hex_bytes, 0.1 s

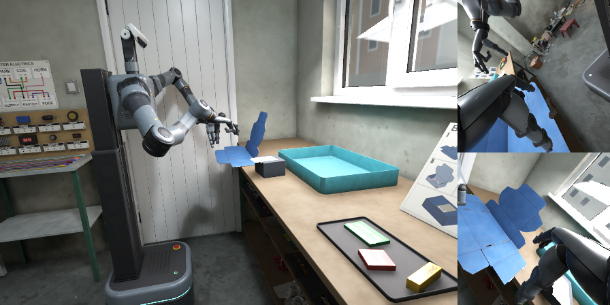R -22 223 1276, 22 97 12, 83 -25 50, 96, tips 17 -13 122, 29 106 123, 6 107 124, -13 40 67. L -113 308 1539, 19 98 -2, -10 4 99, 70, tips 17 13 122, 29 -104 124, 6 -44 75, -13 -40 67. Base. Camera 1192, -1 23 97, 100 6 0

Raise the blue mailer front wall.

8F57F88C070C8127F80A67FF8548077FD7B38068007CD8008008008007328178607F982D8005088017DF8037FB823808800800800800800800800800800
